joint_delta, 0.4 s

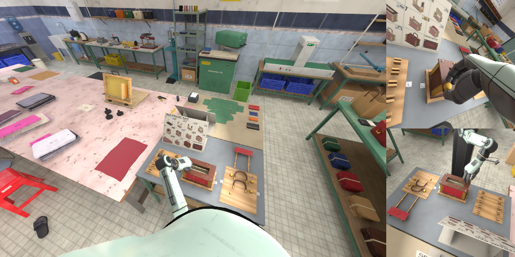R joints -48 6 98 -36 -96 74, 475 261 158, -1 -1 -100, 84 -54 0, 27, tips 19 33 149, 31 78 150, 8 80 150, -13 50 69. Torso joints 837. Base. Head 23 46. Camera 104 32 1011, 64 27 -72, 39 -92 0

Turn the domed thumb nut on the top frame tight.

R565417596628696162503t501499500i500502500m500501500r500498510 B500500500
